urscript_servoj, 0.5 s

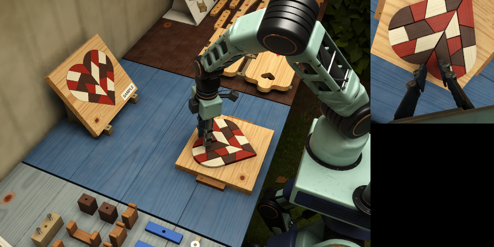R joints -47 37 -55 127 49 41 92, 404 5 860, -1 0 -100, -71 71 0, 31. Torso joints 341. Base. Camera 138 769 1735, 28 -64 -71, -91 -41 1
servoj([-0.8245, 0.6481, -0.9565, 2.2224, 0.8551, 0.7097, 1.6126])
rq_move(198)
set_torso([0.341])
set_base([0.000, 0.000, 0.0000])

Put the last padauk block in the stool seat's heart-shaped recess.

servoj([-0.8240, 0.6488, -0.9553, 2.2228, 0.8564, 0.7086, 1.6120])
rq_move(171)
set_base([0.000, 0.000, 0.0001])
